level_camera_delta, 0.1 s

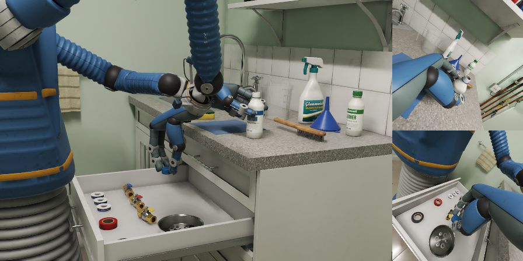R -82 392 1272, -1 100 2, -69 -2 72, 18, tips 26 51 197, 43 97 200, 10 92 198, -18 68 90. L 208 243 1435, 74 38 -56, -60 1 -80, 46, tips 27 -37 198, 41 -108 199, 11 -110 199, -19 -69 91. Camera 631, 0 21 98, 100 -2 0

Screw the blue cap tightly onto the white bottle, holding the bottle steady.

R553433500498500499485t505533489i496480493m499486493r499501499 L500500500500500500485t501464490i498516496m499517495r500499500
